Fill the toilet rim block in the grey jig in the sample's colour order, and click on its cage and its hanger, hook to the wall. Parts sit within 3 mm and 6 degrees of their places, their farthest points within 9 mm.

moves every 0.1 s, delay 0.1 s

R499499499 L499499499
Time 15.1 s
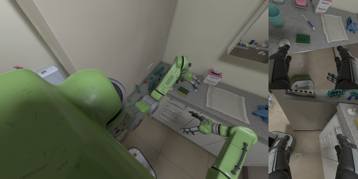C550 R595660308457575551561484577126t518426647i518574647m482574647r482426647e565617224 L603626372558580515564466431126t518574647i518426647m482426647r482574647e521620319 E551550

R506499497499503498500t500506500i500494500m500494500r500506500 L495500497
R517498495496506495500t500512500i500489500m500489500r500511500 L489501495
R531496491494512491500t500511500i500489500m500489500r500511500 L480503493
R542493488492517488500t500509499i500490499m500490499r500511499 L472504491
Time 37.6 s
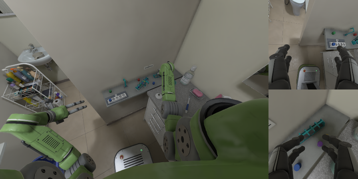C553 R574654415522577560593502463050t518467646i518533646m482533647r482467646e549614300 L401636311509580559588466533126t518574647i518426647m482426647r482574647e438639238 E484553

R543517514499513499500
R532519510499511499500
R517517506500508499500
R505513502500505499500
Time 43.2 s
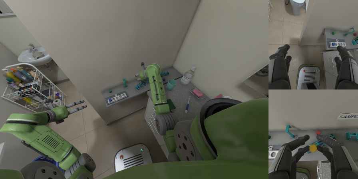C553 R510642390472578556589499546018t518483646i518517647m482518647r482482647e539615282 L401636311509580559588466533126t518574647i518426647m482426647r482574647e438639238 E484553

R451510472500479501500m500492497r500508497
R453512471500480501500
R453514471500480501500
R454515471499480501500m500491497
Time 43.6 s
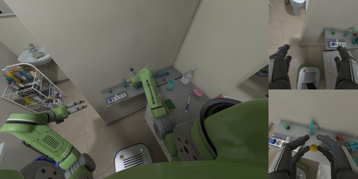C553 R489646379457578545572500569018t518483646i518517647m482518647r482482647e537616279 L401636311509580559588466533126t518574647i518426647m482426647r482574647e438639238 E484553

R454516470499481500500
R454515470500481500500
R455515471500480501500
R455516472500480501500r500509497
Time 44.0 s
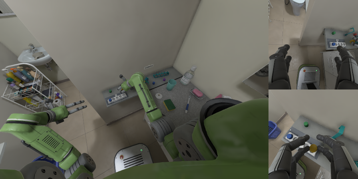C553 R472651368448579533554500584018t518483646i518517647m482518647r482482647e534618277 L401636311509580559588466533126t518574647i518426647m482426647r482574647e438639238 E484553

R459518474500481501500
R469519480500484501500
R482519487500488500500m500490497
R492516493500493500500
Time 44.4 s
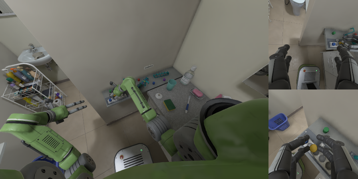C553 R454659357440578518529500596018t518483646i518517647m482518647r482482647e530619279 L402636311509580559588466533126t518574647i518426647m482426647r482574647e438639238 E484553

R499513497500496500500
R502510499
R502508499m500490497
R501503500
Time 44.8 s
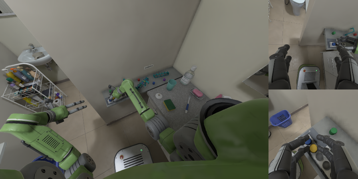C553 R451666354439578512520500598018t518483646i518517647m482518647r482482647e529621280 L402636311509580559588466533126t518574647i518426647m482426647r482574647e438639238 E484553

Rr500510497
hold
Rm500489497
hold
hold
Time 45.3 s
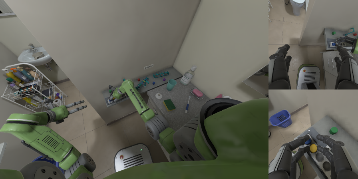C553 R451667354439578512520500598018t518483646i518517647m482518647r482482647e529621281 L402636311509580559588466533126t518574647i518426647m482426647r482574647e438639238 E484553

R502499499
hold
Rm500489496r500511497
hold
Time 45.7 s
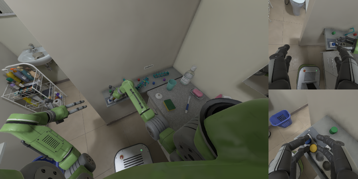C553 R451667354439578512520500598018t518483646i518517647m482517647r482482647e529621280 L402636311509580559588466533126t518574647i518426647m482426647r482574647e438639238 E484553

hold
Rr500511496
Rt500496500i500505499m500494496r500507496
R501499499t500490500i500510500m500501497r500500497
